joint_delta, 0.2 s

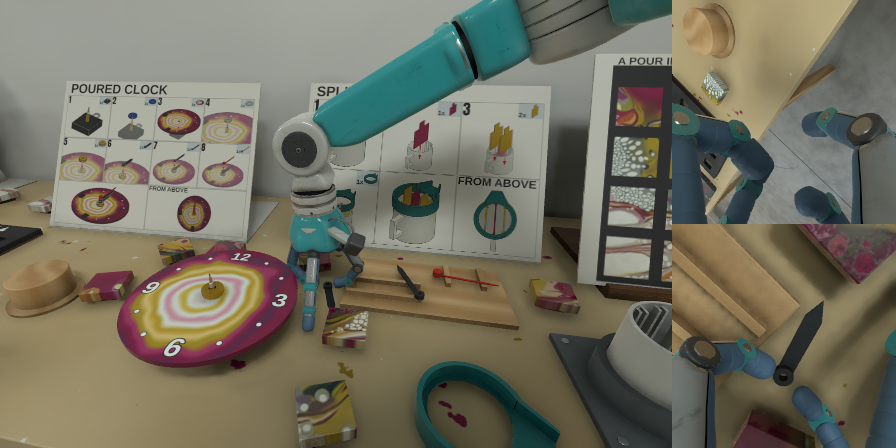R joints 73 43 -96 76 91 -66 3, 489 -257 852, -9 -7 -99, 71 70 -11, 21, tips 0 -17 111, 96 0 109, 0 17 111, -96 0 108. L joints 36 37 -31 120 36 -98 87, 481 203 1005, 50 -9 -86, -74 -57 -36, 32, tips 0 26 122, 19 0 91, 0 -20 123, -19 0 91. Torso joints 535. Base. Head -34 27. Camera 153 -51 1158, 74 -49 -45, -55 -83 0

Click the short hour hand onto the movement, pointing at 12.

R499513502522490515511489t500506500i500500500m500495500r500500500 L500500500500500500500499t500499499i500500500m500500500r500500500 B500500500 E500500
